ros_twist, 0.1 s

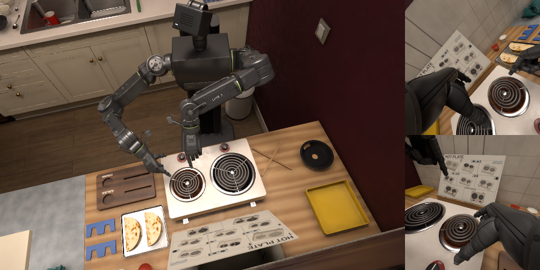R 539 -181 1044, -13 61 -78, 98 22 1, 60, tips 13 -11 103, 13 88 104, 5 37 63, -8 34 56, -18 32 50. L 544 -67 1139, 0 0 -100, -100 0 0, 60, tips 13 11 103, 13 -88 104, 6 -36 62, -8 -34 56, -18 -33 50. Base. Camera 968 10 2030, -50 -3 -87, 5 100 -6

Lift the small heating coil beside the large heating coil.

right_twist: {linear: {x: 0.062, y: 0.060, z: 0.028}, angular: {x: -0.25, y: 0.06, z: 0.06}}
right_gripper: {position: 0.060}
right_thumb: {thumb_x: 0.000, thumb_y: 0.000, thumb_z: 0.000}
right_index: {index_x: 0.000, index_y: 0.000, index_z: 0.000}
right_middle: {middle_x: 0.000, middle_y: 0.000, middle_z: 0.000}
right_ring: {ring_x: 0.000, ring_y: 0.000, ring_z: 0.000}
right_little: {little_x: 0.000, little_y: 0.000, little_z: 0.000}
left_twist: {linear: {x: 0.000, y: 0.000, z: 0.000}, angular: {x: 0.00, y: 0.00, z: 0.00}}
left_gripper: {position: 0.060}
left_thumb: {thumb_x: 0.000, thumb_y: 0.000, thumb_z: 0.000}
left_index: {index_x: 0.000, index_y: 0.000, index_z: 0.000}
left_middle: {middle_x: 0.000, middle_y: 0.000, middle_z: 0.000}
left_ring: {ring_x: 0.000, ring_y: 0.000, ring_z: 0.000}
left_little: {little_x: 0.000, little_y: 0.000, little_z: 0.000}
cmd_vel: {linear: {x: 0.000, y: 0.000}, angular: {z: 0.00}}
